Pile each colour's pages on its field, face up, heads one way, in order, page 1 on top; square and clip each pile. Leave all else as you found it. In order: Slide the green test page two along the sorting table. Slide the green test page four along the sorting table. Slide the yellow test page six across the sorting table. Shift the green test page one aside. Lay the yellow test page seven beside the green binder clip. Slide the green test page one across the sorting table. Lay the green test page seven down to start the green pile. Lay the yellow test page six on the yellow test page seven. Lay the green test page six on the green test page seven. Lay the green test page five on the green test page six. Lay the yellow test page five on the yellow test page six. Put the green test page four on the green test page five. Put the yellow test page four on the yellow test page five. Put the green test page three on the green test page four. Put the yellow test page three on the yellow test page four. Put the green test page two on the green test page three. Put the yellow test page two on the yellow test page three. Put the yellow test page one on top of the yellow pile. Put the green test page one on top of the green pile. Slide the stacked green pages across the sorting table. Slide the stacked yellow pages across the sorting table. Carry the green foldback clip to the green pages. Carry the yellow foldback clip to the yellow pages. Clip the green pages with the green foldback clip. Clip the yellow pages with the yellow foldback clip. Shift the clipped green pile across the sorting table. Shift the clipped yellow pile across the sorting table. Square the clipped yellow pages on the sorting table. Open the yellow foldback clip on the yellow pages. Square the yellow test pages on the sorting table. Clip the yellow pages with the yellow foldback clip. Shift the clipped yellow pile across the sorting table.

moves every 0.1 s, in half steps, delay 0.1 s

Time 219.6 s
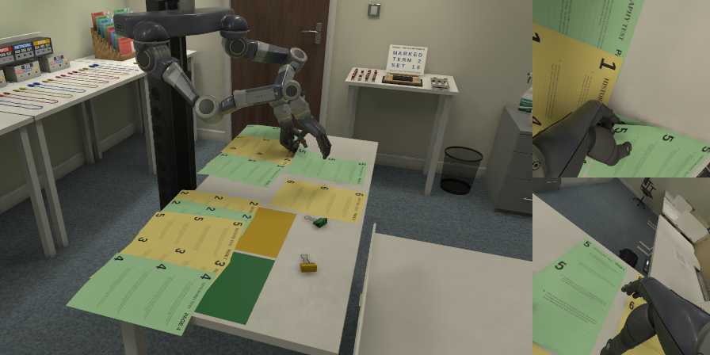C527 R544656618487599505594514468096t515488623i521605624m504607625r488607622l472604602e450620619 L541674665563539433527408471012t515471624i515433626m506456575r490460566l478460559e532603757

L480492520508500508500
L475490531511500509500i500501499m500500499
L473488532513500510500
L474480534511500509500
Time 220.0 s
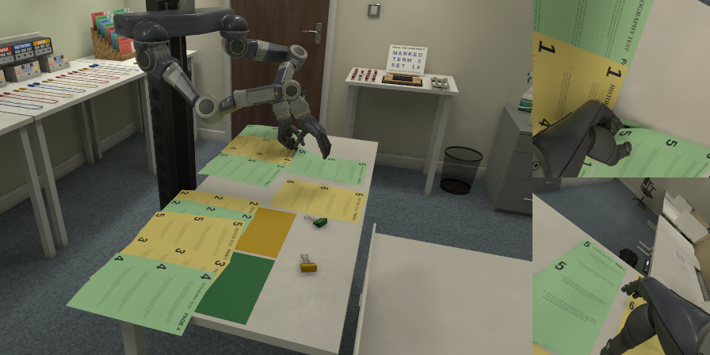C527 R544656618487599505594514468096t515488623i521605624m504607625r488607622l472604602e450620619 L538673669561545435531411467010t515471624i515435626m506456575r490460566l478460559e532599758

L473464532506500507500
L472450534
L471440535e488464536
L477452527e490472528
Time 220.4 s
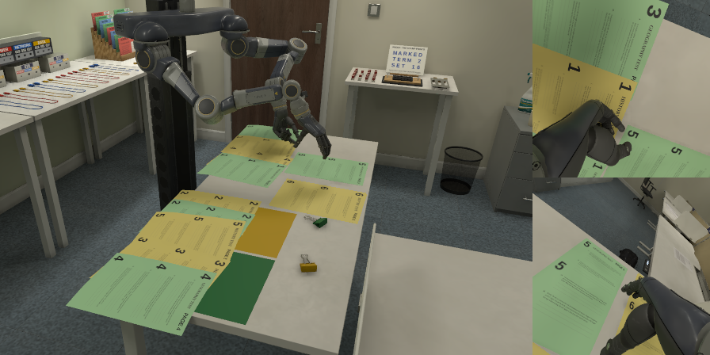C527 R544656618487599505594514468096t515488623i521605624m504607625r488607622l472604602e450620619 L532666676559552438536414463010t515471624i515436625m506456574r490460566l478460559e532591763

L489478510e496490509
hold
hold
hold
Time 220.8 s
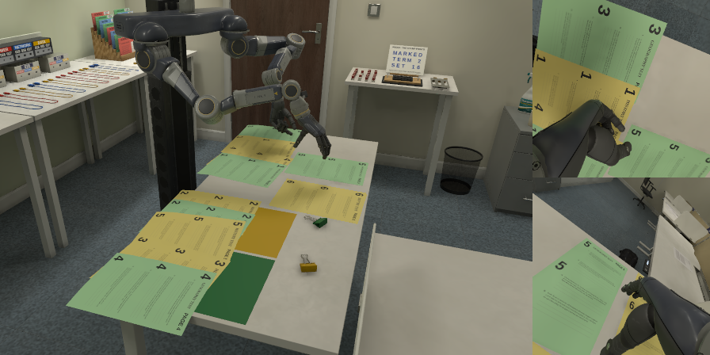C527 R544656618487599505594514468096t515488623i521605624m504607625r488607622l472604602e450620619 L529660680559552438536414463010t515471624i515436625m506456574r490460566l478460559e530588767

L497498501
hold
B500497500
B500491500
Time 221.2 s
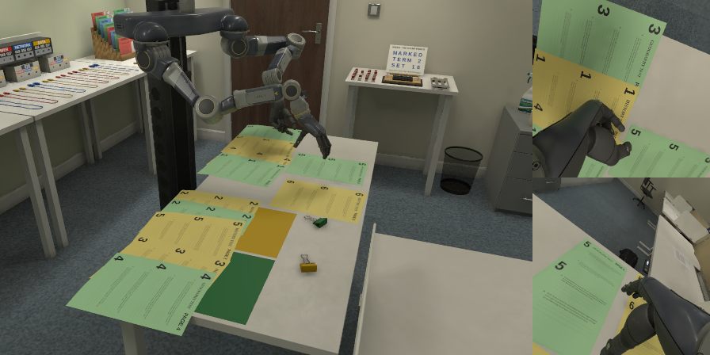C527 R544656618487599505594514468096t515488623i521605624m504607625r488607622l472604602e450620619 L529660680559552438536414463010t515471624i515436625m506456574r490460566l478460559e530588767

B501484500
B501477500
B502471500
B502465500
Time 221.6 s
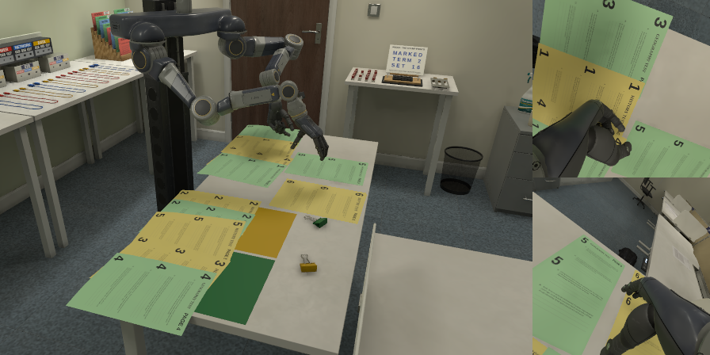C527 R540656613487599505594514468096t515488623i521605624m504607625r488607622l472604602e445620614 L525660675559552438536414463010t515471624i515436625m506456574r490460566l478460559e526588762

B502460500
B502455499
B502450499
B503445500
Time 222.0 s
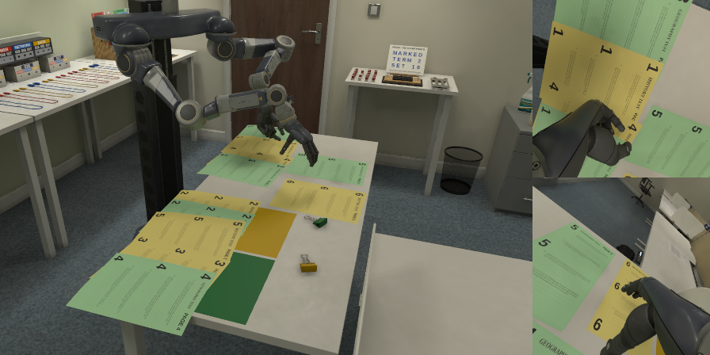C527 R529656599487599505594514468096t515488623i521605624m504607625r488607622l472604602e434620600 L514660661559552438536414463010t515471624i515436625m506456574r490460566l478460559e515588748

B503441500
B503438499
B503435499
B504433500
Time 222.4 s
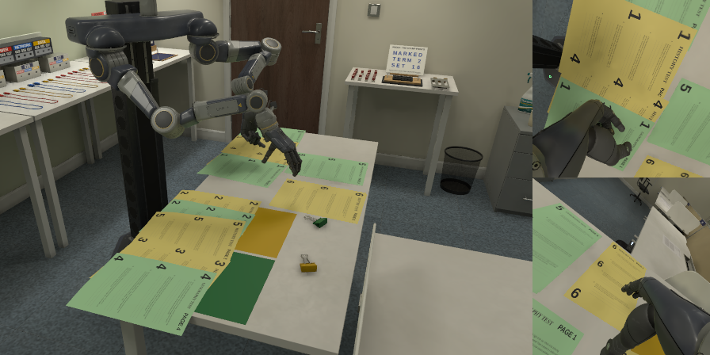C527 R512656579487599505594514468096t515488623i521605624m504607625r488607622l472604602e418620580 L498660640559552438536414463010t515471624i515436625m506456574r490460566l478460559e499588727

B504431500
B503430499
B503429499
B503429499
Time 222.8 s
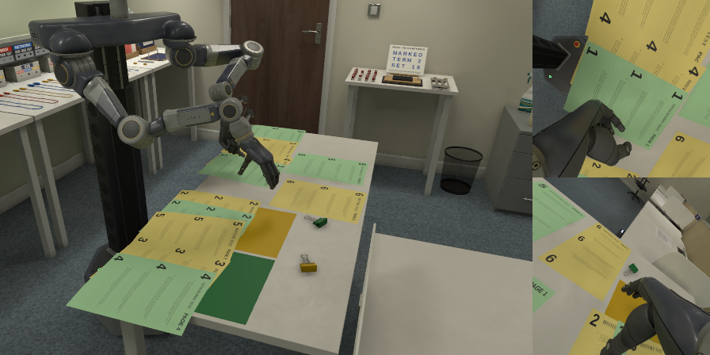C527 R493656555487599505594514468096t515488623i521605624m504607625r488607622l472604602e399620556 L479660616559552438536414463010t515471624i515436625m506456574r490460566l478460559e480588703

B504429500
B504431500
B503433500
B503436499
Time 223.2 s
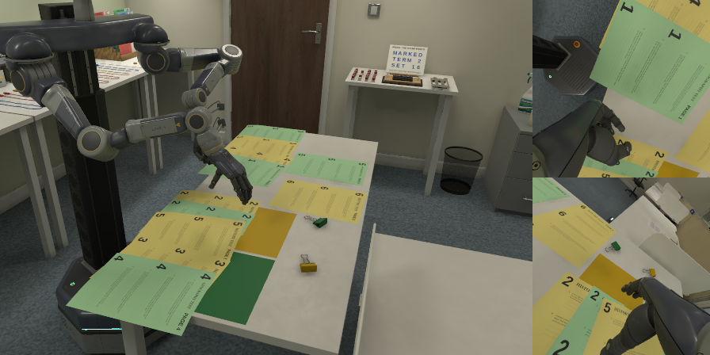C527 R473656530487599505594514467096t515488623i521605624m504607625r488607622l472604602e379620531 L459660591559552438535414462010t515471624i515436625m506456574r490460566l478460559e460588679

B503438499
B503442499
B503446500
B503450500
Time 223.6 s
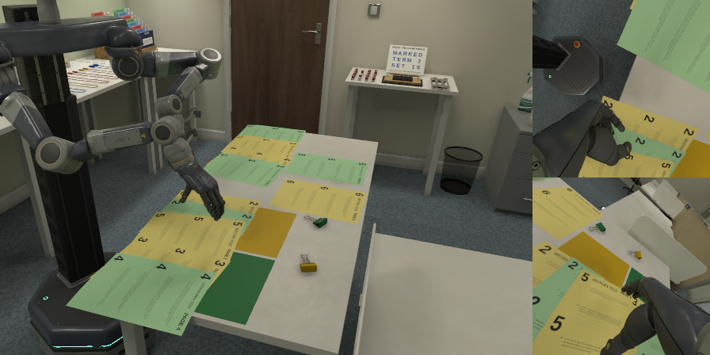C527 R455656508487599505593514467096t515488623i521605624m504607625r488607622l472604602e361620510 L441660570559552437535414462010t515471624i515436625m506456574r490460566l478460559e443588657

B502455500
B502460500
B502466500
B501472499
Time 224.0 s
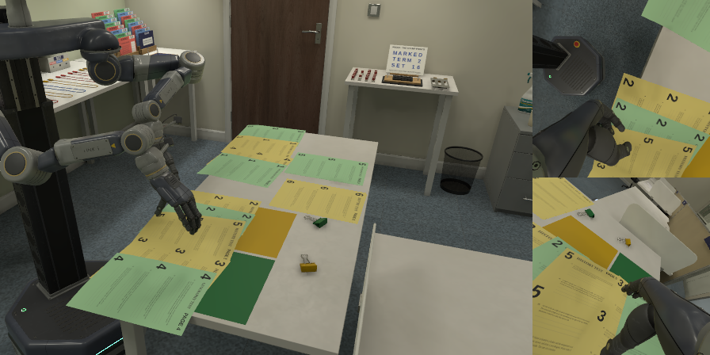C527 R442656492487599505593514467096t515488623i521605624m504607625r488607622l472604602e348620494 L428660553559552437535414462010t515471624i515436625m506456574r490460566l478460559e430588641

B501479499
B501485500
B500491501
hold
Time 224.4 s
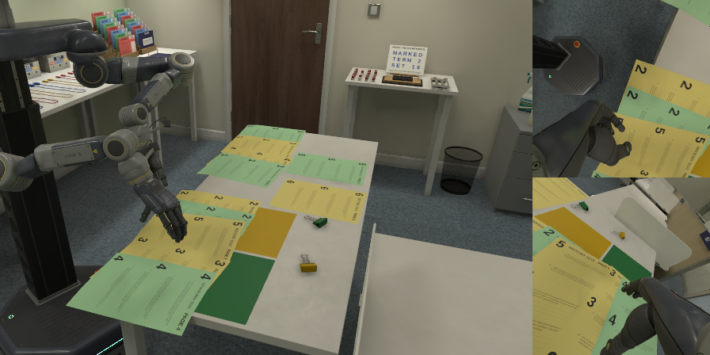C527 R436656484487599505593514467096t515488623i521605624m504607625r488607622l472604602e342620486 L422660545558552437535414462010t515471624i515436625m506456574r490460566l478460559e424588633

hold
hold
hold
hold
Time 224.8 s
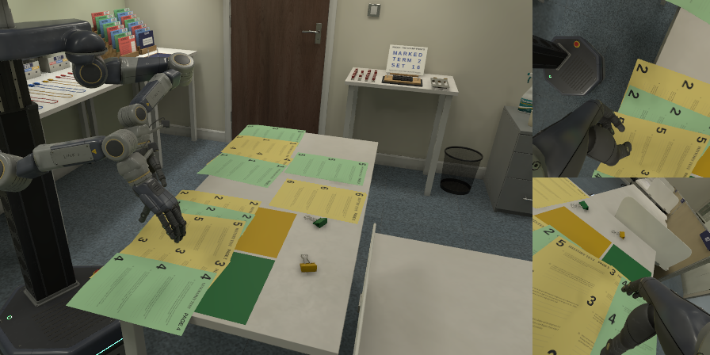C527 R436656484487599505593514467096t515488623i521605624m504607625r488607622l472604602e342620485 L422660545558552437535414462010t515471624i515436625m506456574r490460566l478460559e423588632

hold
hold
hold
R501506507498486499500 L475508463499496497500t500502500i500497500
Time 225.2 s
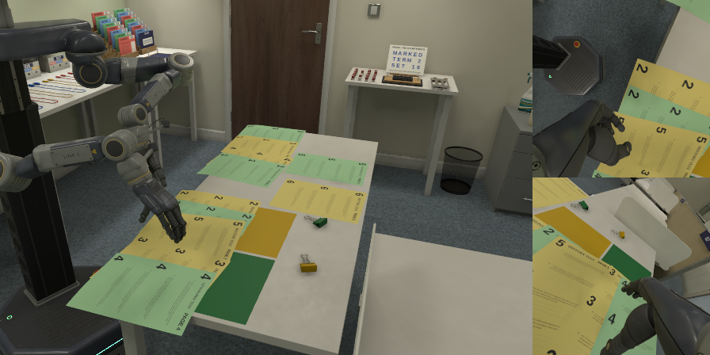C527 R436656483487599505593514467096t515488623i521605624m504607625r488607622l472604602e341620485 L422660545558552437535414462010t515471624i515436625m506456574r490460566l478460559e423588632

R503514512496470498500 L450516425497492497500t500510500i500490500
R505518513496466500500 L442520409495490496500
R505518513496466500500 L441520411496490494500t500507500
R504514515496464498500 L440520412496490494500
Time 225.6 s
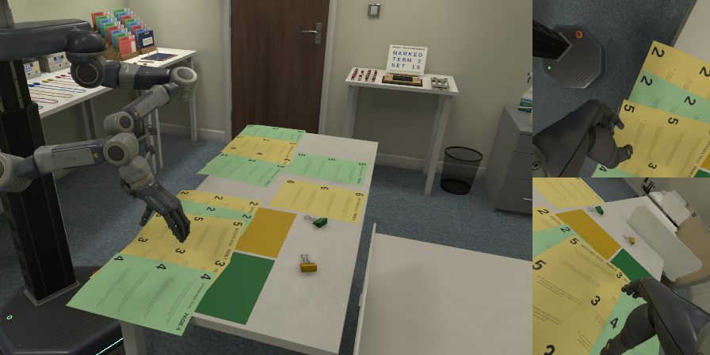C527 R437659485486599500598514484096t515488623i521605624m504607625r488607622l472604602e342621486 L414663532563549439535413466021t515478624i515428625m506456574r490460566l478460559e428599613

R504514515496466498500 L443520416495490496500
R504516515498466499500 L454528427495492496500
R503516517498466499500 L466538439495494496500
R503516517496466500500 L487556461
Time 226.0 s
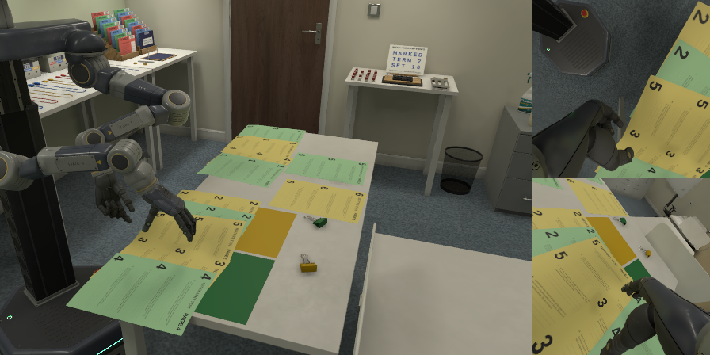C527 R438663488487599494599513510096t515488623i521605624m504607625r488607622l472604602e343620487 L403668514569545443534411471025t515481624i515426625m506456574r490460566l478460559e425610587

R504514515496468498500 L504564482
R502508510498480499500 L507542494
hold
L497500501500500500500
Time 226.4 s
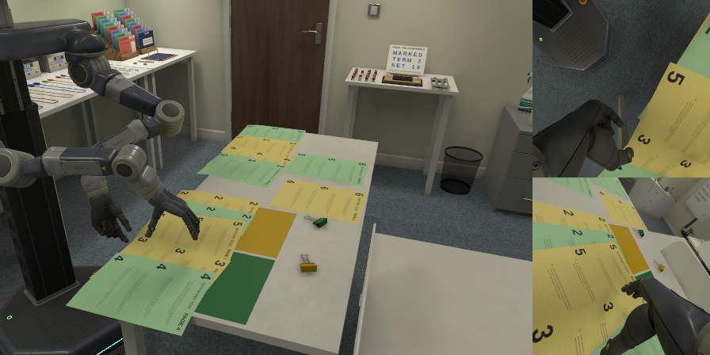C527 R440666491489599489594514531096t515488623i521605624m504607625r488607622l472604602e345619489 L402680508570544444534410473025t515481624i515426625m506456574r490460566l478460559e422616582

hold
hold
hold
hold
hold
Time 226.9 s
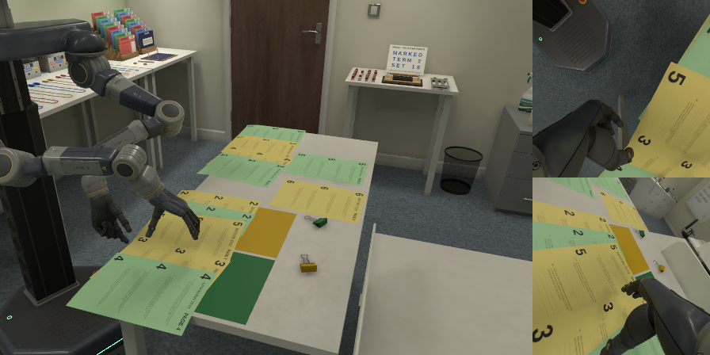C527 R440666491489599489594514531096t515488623i521605624m504607625r488607622l472604602e345619489 L402680508570544444534410473025t515481624i515426625m506456574r490460566l478460559e422616582

hold
hold
R496498500
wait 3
R493532497 L519500497
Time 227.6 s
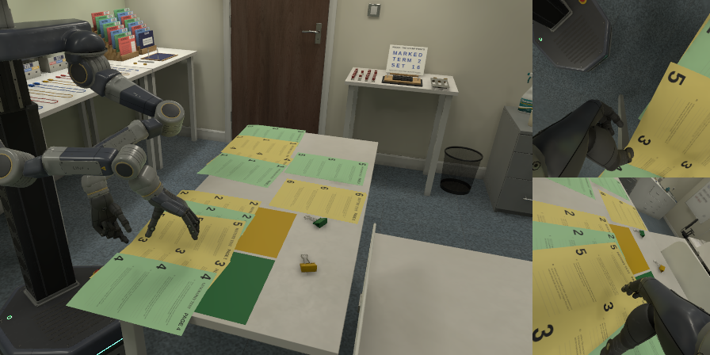C527 R439666491489599489594514531096t515488623i521605624m504607625r488607622l472604602e344619489 L402680508570544444534410473025t515481624i515426625m506456574r490460566l478460559e422616582

R488562493 L539500491
R491558496 L544498489
R496534500 L540494489499500502500
R497514501 L527480494
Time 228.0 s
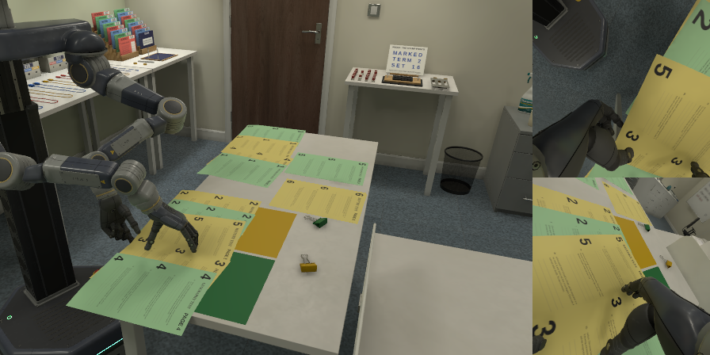C527 R438677490489599489594514531096t515488623i521605624m504607625r488607622l472604602e343622490 L410680506570544444534410473025t515481624i515426625m506456574r490460566l478460559e423614584

L513462499
R496502500 L507458510
L506464520
L512478538
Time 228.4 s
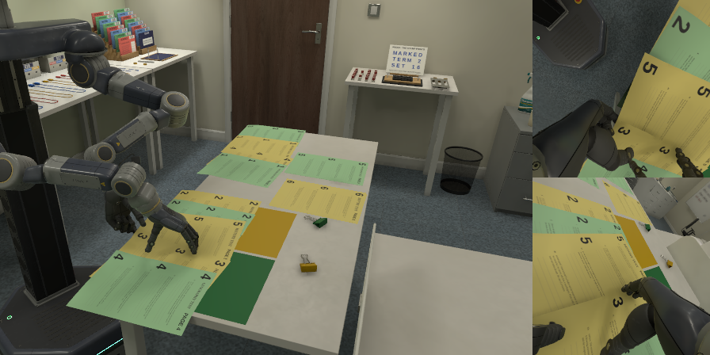C527 R438677490490599489594513531096t515488623i521605624m504606625r488607622l472604602e343622490 L414673507570544444535410473025t515481624i515426625m506456574r490460566l478460559e425610587

Rm499500501 L514492557
L515500566
L516500564
L516498564
